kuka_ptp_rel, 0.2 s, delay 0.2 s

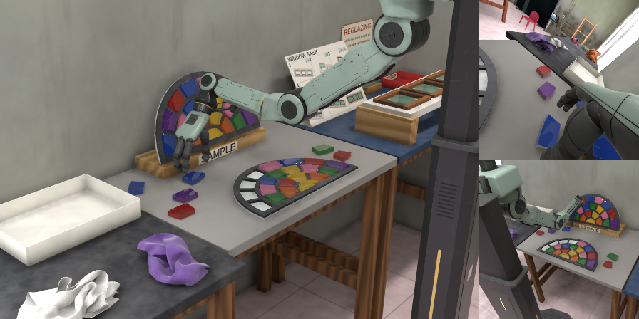R joints 7 44 53 37 -97 -88, 715 45 65, -1 0 -100, 8 100 0, 97, tips 20 -2 148, 31 114 150, 8 114 150, -13 48 80. Torso joints 646. Base. Camera -467 1706 927, 48 -79 -39, -85 -52 1

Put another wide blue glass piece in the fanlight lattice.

PTP_REL {A1 0.02, A2 0.13, A3 -0.42, A4 -0.02, A5 0.21, A6 -0.19}
